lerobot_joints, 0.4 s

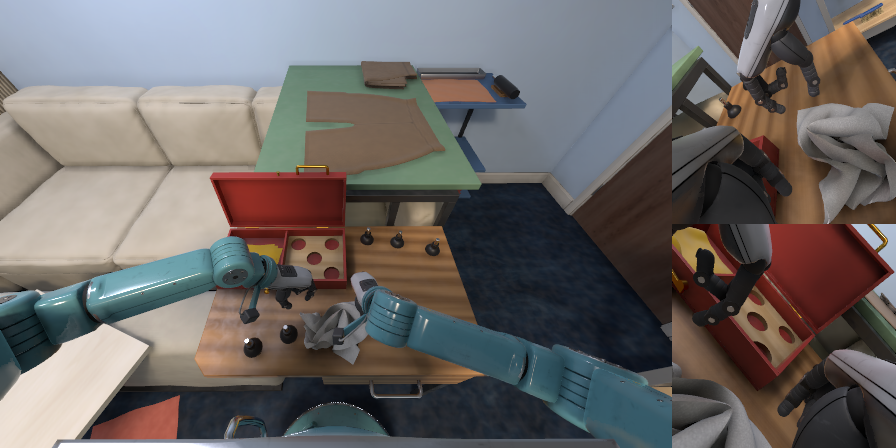R joints 32 26 -69 116 -2 -84 63, 388 -60 769, 1 -3 -100, 99 16 1, 26, tips 15 18 124, 15 75 125, 6 43 74. L joints 50 42 -75 109 55 -51 3, 391 91 775, -11 4 -99, -47 88 9, 19, tips 15 -23 124, 15 -70 125, 6 -44 74. Torso joints 300. Base. Head 0 50. Camera 148 0 1351, 64 0 -76, 0 -100 0
{"right_j1.pos": 31.7, "right_j2.pos": 26.1, "right_j3.pos": -69.3, "right_j4.pos": 116.2, "right_j5.pos": -2.2, "right_j6.pos": -83.6, "right_j7.pos": 63.3, "right_grip.pos": 27, "right_thumb_x.pos": 15.1, "right_thumb_y.pos": 18.3, "right_thumb_z.pos": 124.5, "right_index_x.pos": 15.3, "right_index_y.pos": 75.2, "right_index_z.pos": 125.3, "right_middle_x.pos": 6.4, "right_middle_y.pos": 43.2, "right_middle_z.pos": 74.0, "left_j1.pos": 50.3, "left_j2.pos": 41.7, "left_j3.pos": -75.2, "left_j4.pos": 108.5, "left_j5.pos": 54.7, "left_j6.pos": -51.4, "left_j7.pos": 3.2, "left_grip.pos": 20, "left_thumb_x.pos": 14.9, "left_thumb_y.pos": -23.1, "left_thumb_z.pos": 124.1, "left_index_x.pos": 15.5, "left_index_y.pos": -70.5, "left_index_z.pos": 125.3, "left_middle_x.pos": 6.4, "left_middle_y.pos": -44.0, "left_middle_z.pos": 74.2, "t1.pos": 299.9, "forward.pos": 0.0, "left.pos": 0.0, "turn_left.pos": 0.0, "pan.pos": -0.1, "tilt.pos": 49.9}

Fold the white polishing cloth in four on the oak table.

{"right_j1.pos": 27.2, "right_j2.pos": 26.1, "right_j3.pos": -68.4, "right_j4.pos": 112.1, "right_j5.pos": -7.1, "right_j6.pos": -83.6, "right_j7.pos": 73.3, "right_grip.pos": 27, "right_thumb_x.pos": 15.2, "right_thumb_y.pos": 18.1, "right_thumb_z.pos": 124.5, "right_index_x.pos": 15.3, "right_index_y.pos": 75.5, "right_index_z.pos": 125.3, "right_middle_x.pos": 6.4, "right_middle_y.pos": 43.2, "right_middle_z.pos": 74.2, "left_j1.pos": 45.7, "left_j2.pos": 39.3, "left_j3.pos": -75.7, "left_j4.pos": 104.9, "left_j5.pos": 51.3, "left_j6.pos": -47.9, "left_j7.pos": 7.0, "left_grip.pos": 20, "left_thumb_x.pos": 15.1, "left_thumb_y.pos": -23.0, "left_thumb_z.pos": 124.1, "left_index_x.pos": 15.4, "left_index_y.pos": -70.6, "left_index_z.pos": 125.3, "left_middle_x.pos": 6.3, "left_middle_y.pos": -43.7, "left_middle_z.pos": 73.8, "t1.pos": 300.2, "forward.pos": 0.0, "left.pos": 0.0, "turn_left.pos": 0.0, "pan.pos": 0.0, "tilt.pos": 49.9}
